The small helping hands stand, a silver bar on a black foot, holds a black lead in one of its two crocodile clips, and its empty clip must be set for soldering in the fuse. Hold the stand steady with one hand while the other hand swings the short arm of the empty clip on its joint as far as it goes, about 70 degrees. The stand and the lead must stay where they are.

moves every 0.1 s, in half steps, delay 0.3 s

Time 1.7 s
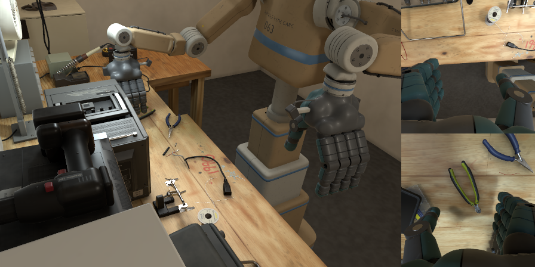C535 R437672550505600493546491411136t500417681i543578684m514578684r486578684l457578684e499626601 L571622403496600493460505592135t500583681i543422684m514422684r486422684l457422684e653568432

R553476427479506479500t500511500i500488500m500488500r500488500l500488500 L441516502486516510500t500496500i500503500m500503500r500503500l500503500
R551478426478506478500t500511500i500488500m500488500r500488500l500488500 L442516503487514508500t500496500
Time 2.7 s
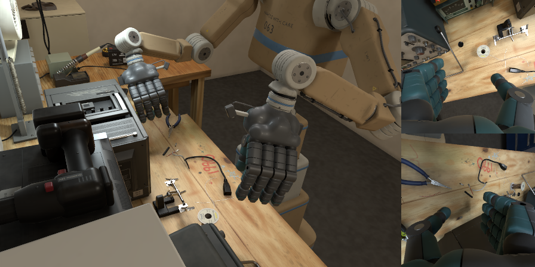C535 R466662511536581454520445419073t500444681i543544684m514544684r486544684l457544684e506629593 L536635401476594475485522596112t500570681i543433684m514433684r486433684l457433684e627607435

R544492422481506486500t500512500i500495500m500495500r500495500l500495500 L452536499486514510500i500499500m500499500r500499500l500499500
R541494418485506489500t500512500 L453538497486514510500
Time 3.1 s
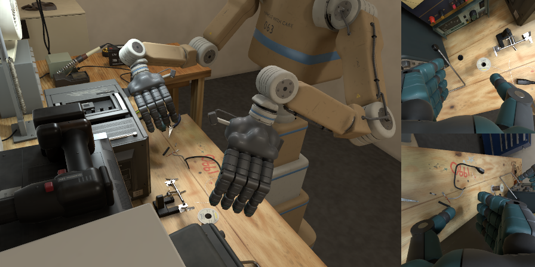C535 R476660493544567441508431428050t500456681i543532684m514532684r486532684l457532684e510630587 L524643400467589470494530595110t500569681i543433684m514433684r486433684l457433684e619618441

R539494418493502496500t500505500i500499500m500499500r500499500l500499500 L453540497489514509500
R536494419t500507498i500498499m500498499r500498499l500498499 L455540496488514511500
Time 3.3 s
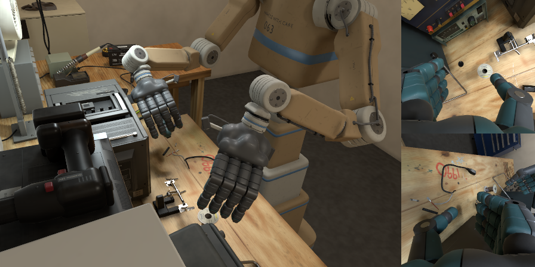C535 R481660484546563437504428431042t500462681i543530684m514530684r486530684l457530684e512629583 L518648399462587468498534594110t500569681i543433684m514433684r486433684l457433684e617622445

R533494431t500511497i500497499m500497499r500497499l500497499 L463534497489512509500
R525496449t500500501i500502500m500502500r500502500l500502500 L473526498491508508500
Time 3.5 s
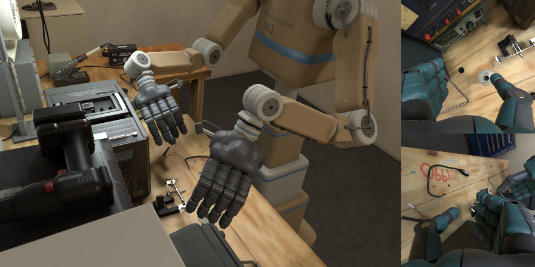C535 R485660474547560435501426433037t500465680i543528683m514528683r486528683l457528683e514627577 L513653399458584466503538592110t500569681i543433684m514433684r486433684l457433684e614627448

R515496471 L485514501494504505500
Rt500496502 L497504503
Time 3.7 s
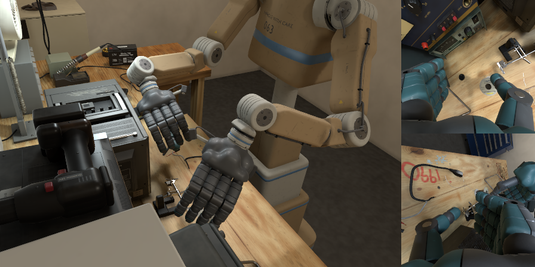C535 R489660465547559434501425434033t500468679i543527683m514527683r486527683l457527683e515624571 L507657398453581465506542590110t500569681i543433684m514433684r486433684l457433684e611630452

L501496504499500502500
L503496503
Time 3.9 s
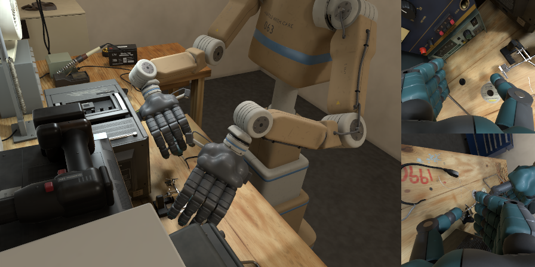C535 R491660459547559434501425433031t500471679i543527683m514527683r486527683l457527683e516620567 L504660397451579464508545589110t500569681i543433684m514433684r486433684l457433684e610632454

R503496505498500499500
R503496503
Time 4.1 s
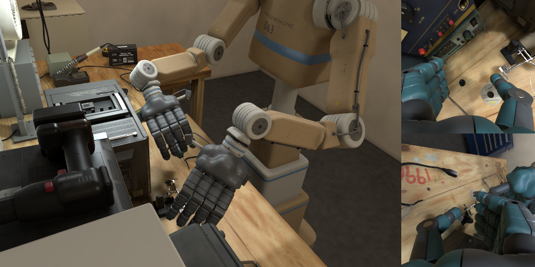C535 R492660459547559434501425433034t500469680i543529683m514529683r486529683l457529683e516619566 L504660397451579464508545589110t500569681i543433684m514433684r486433684l457433684e609632455

hold
L503492505
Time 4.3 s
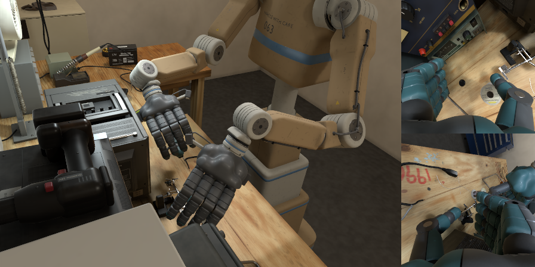C535 R492660459546559434501425434035t500468680i543529683m514529683r486529683l457529683e516620566 L504660398450579464508545589110t500569681i543433684m514433684r486433684l457433684e610633455

hold
hold
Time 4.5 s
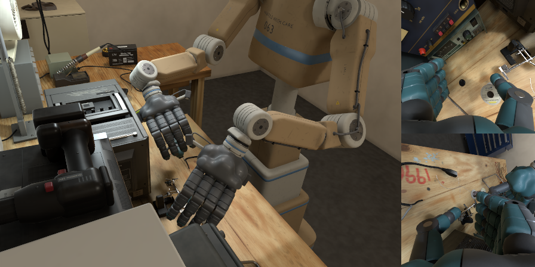C535 R492660459547559434501425434035t500468680i543529683m514529683r486529683l457529683e516620566 L504661397450579464508545589110t500569681i543433684m514433684r486433684l457433684e610633455

hold
hold
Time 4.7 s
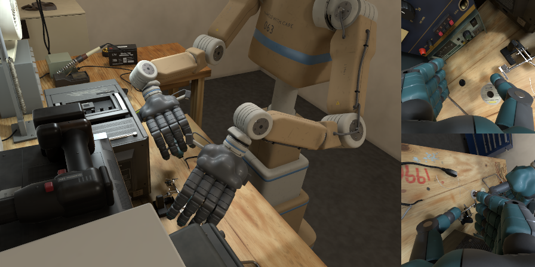C535 R492660459547559434501425434035t500468680i543529683m514529683r486529683l457529683e516620566 L504660398450579464508545589110t500569681i543433684m514433684r486433684l457433684e610632455

L501494503
R503494505
Re490492493 Le489502496
Re492498493 Le487506494
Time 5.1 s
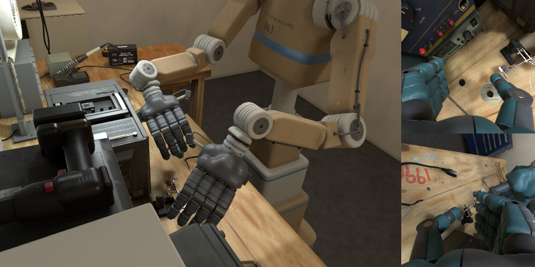C535 R492660459547559434501425434035t500468680i543529683m514529683r486529683l457529683e516620566 L504660398450579464508545589110t500569681i543433684m514433684r486433684l457433684e610632455

Re492502493 Le487508494
R505494504e490500493 Le488508492
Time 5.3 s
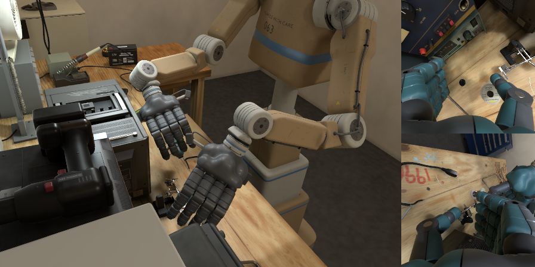C535 R491660459547559434501425434035t500468680i543529683m514529683r486529683l457529683e516620566 L504660398450579464508545589110t500569681i543433684m514433684r486433684l457433684e610632454

Re490504493 Le488510492
Re490506493 L501494503e486510491
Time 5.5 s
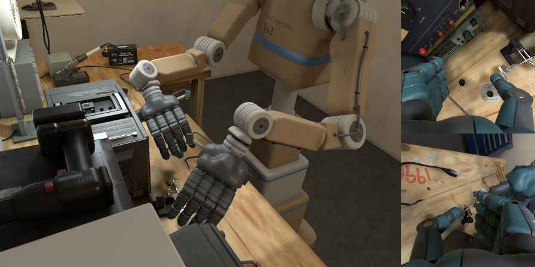C535 R491660459546559434501425434035t500468680i543529683m514529683r486529683l457529683e516621566 L504660398450579464508545589110t500569681i543433684m514433684r486433684l457433684e610633454

R503494505e490508493 Le487512489
Re488510492 Le485514489
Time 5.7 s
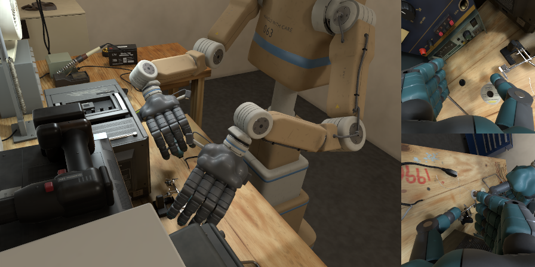C535 R492660459547559434501425434035t500468680i543529683m514529683r486529683l457529683e516623566 L504660398450579464508545589110t500569681i543433684m514433684r486433684l457433684e610635453

Re488512492 Le485516487
Re488514492 Le485516487
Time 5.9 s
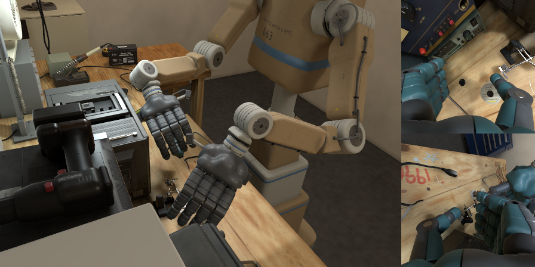C535 R492660459546559434501425434035t500468680i543529683m514529683r486529683l457529683e516625566 L504660398450579464508545589110t500569681i543433684m514433684r486433684l457433684e610636452

Re488516492 Le485518487
Re488516492 Le483518486
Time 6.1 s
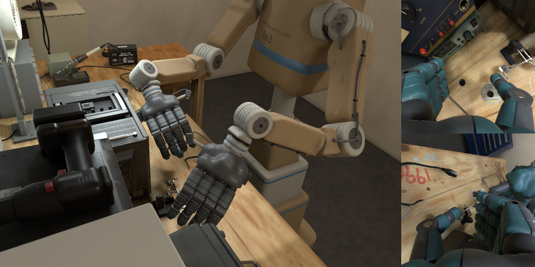C535 R492659459546559434501425434035t500468680i543529683m514529683r486529683l457529683e516628566 L504660398450579464507545589110t500569681i543433684m514433684r486433684l457433684e610638451

Re486518491 Le483518486
R503494503e486518491 L501494503e484520484
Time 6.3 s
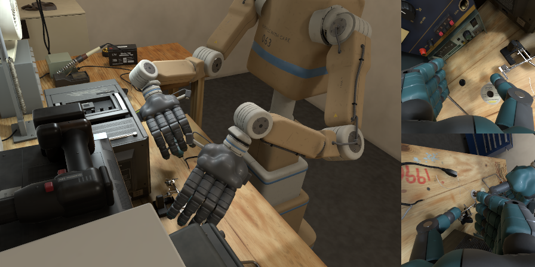C535 R491659459546559434501425434035t500468680i543529683m514529683r486529683l457529683e515631566 L504660398450579464507545589110t500569681i543433684m514433684r486433684l457433684e609640449

Re484518491 Le484520484
Re484518491 Le483520486
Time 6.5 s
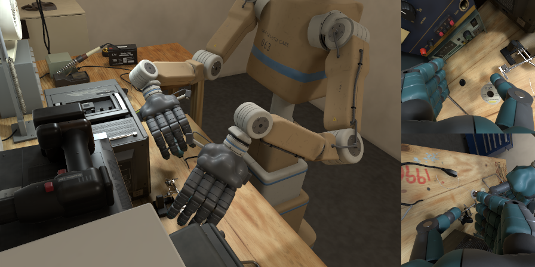C535 R492659459546559434501425434035t500468680i543529683m514529683r486529683l457529683e515635566 L504660398450579464507545589110t500569681i543433684m514433684r486433684l457433684e609642448

Re484518491 Le483520486
Re484518491 Le483520486
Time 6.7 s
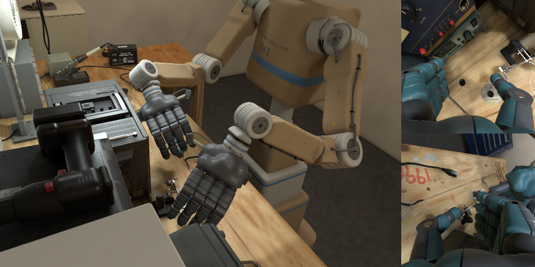C535 R492659459546559434501425434035t500468680i543529683m514529683r486529683l457529683e514638565 L504660398450579464507545589110t500569681i543433684m514433684r486433684l457433684e608644446

Re484518491 Le481520486
Re484518491 Le481520486
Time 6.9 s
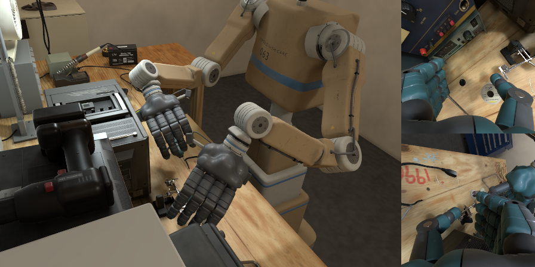C535 R492659459546559434501425434035t500468680i543529683m514529683r486529683l457529683e513642565 L504660398450579464507545589110t500569681i543433684m514433684r486433684l457433684e608646444

Re484516491 Le481520488
Re484516491 Le481518488
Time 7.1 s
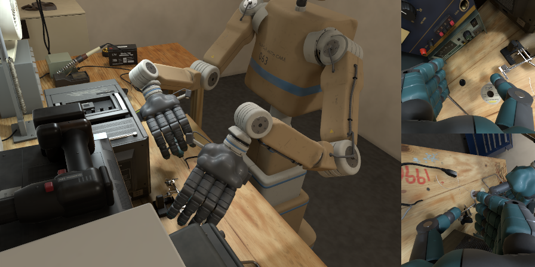C535 R492659459546559434501425434035t500468680i543529683m514529683r486529683l457529683e512645564 L504660398450579464507545589110t500569681i543433684m514433684r486433684l457433684e607648442

Re484516491 Le481518488
Re484516491 Le480520490
